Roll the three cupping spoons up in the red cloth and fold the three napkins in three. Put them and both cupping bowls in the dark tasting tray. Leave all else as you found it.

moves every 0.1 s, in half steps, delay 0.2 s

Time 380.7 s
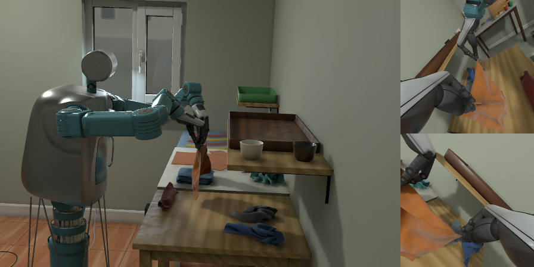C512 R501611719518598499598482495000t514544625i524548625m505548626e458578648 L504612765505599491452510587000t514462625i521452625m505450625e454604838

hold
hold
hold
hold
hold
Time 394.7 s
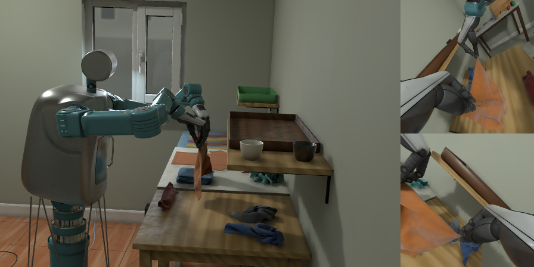C512 R502611717518598499598482494000t514544625i524548625m505548626e457577647 L505613766506599489450512586000t514462625i521452625m505450625e453605839

R505498491 L505508503498498498500
R503498492 L505508503
R503498495 L504504501500498500500
R502500498 L502502502500498500500
hold
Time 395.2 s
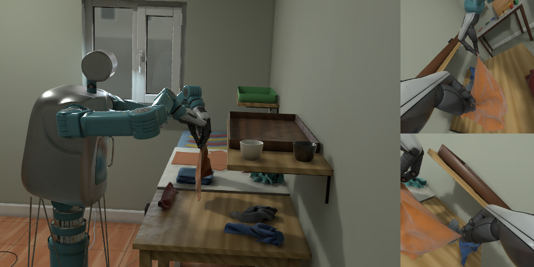C512 R503610715518598499598482494000t514544625i524548625m505548626e456578645 L507615766507599488449514585000t514462625i521452625m505450625e452607839

hold
hold
hold
hold
hold
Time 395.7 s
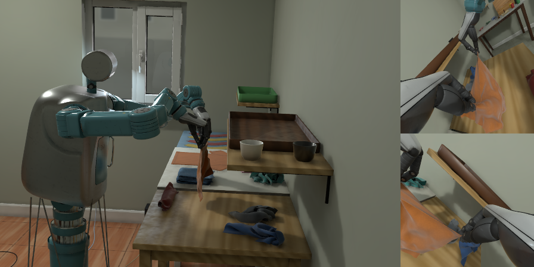C512 R503610714518598499598482494000t514544625i524548625m505548626e456578645 L507615766507599488448514584000t514462625i521452625m505450625e452607839

hold
hold
hold
hold
hold
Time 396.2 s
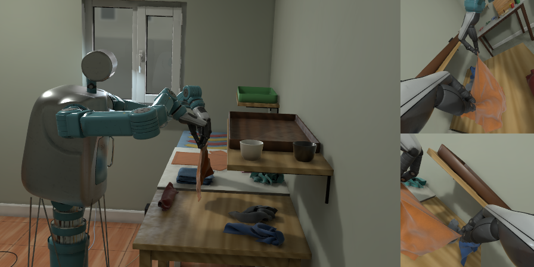C512 R503610714518598499598482494000t514544625i524548625m505548626e456578645 L507615766507599488448514584000t514462625i521452625m505450625e452607839

hold
R504500497499500496500 L504500497499500496500
R510500497499500492500 L509500495499500492500
R513502494498500488500 L513502492500500488500
R515502494500500484500 L517502492500500486500
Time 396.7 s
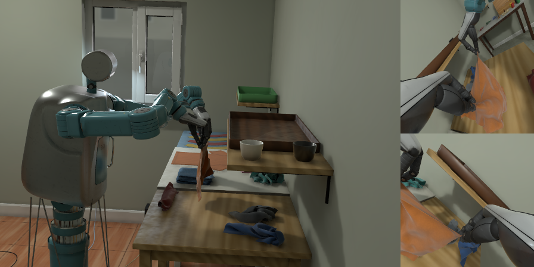C512 R504610714519598499598481494000t514544625i524548625m505548626e456578645 L507615766508599488448515584000t514462625i521452625m505450625e452607839

R517504492499500480500 L519504491500500484500
R519504491499500478500 L519504489500500482500
R521506491499500476500 L519508489498500482500
R519510491499500478500 L521510489498500482500
R519516489499500480500 L521516489500500486500
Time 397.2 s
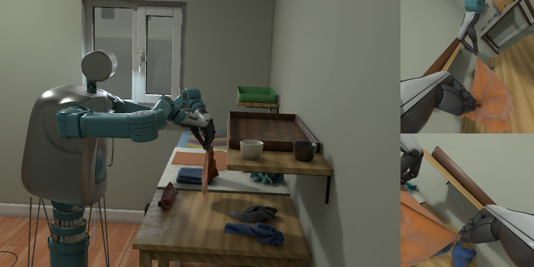C512 R509611712535594498593465494000t514544625i524548625m505548626e456580643 L512616763523597488451522584000t514462625i521452625m505450625e452609839

R518522487500500482500 L518520487501500490500
R515526490498500484500 L515524490499500492500
R507526495498500486500 L509526495499500494500
R498526498e497512494 L498524498500500500500
R490524499502500500500e497508496 L490524499501500504500
